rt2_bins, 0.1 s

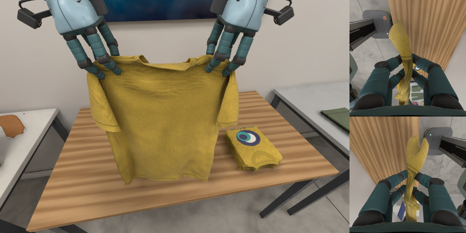R 457 -116 541, 5 21 -98, -100 1 -5, 0, tips 18 -3 132, 19 11 132, -19 6 132, -19 -7 132. L 456 120 541, 6 -21 -98, 100 2 6, 0, tips 19 8 131, 19 -8 133, -19 -7 132, -19 8 132. Base. Head -3 42. Camera 139 -4 685, 74 -4 -67, -5 -100 0

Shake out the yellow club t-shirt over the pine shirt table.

0 120 128 112 129 138 130 255 128 128 128 128 128 128 128 128 128 128 128 128 121 128 112 128 138 126 255 128 128 128 128 128 128 128 128 128 128 128 128 128 128 128 128 128
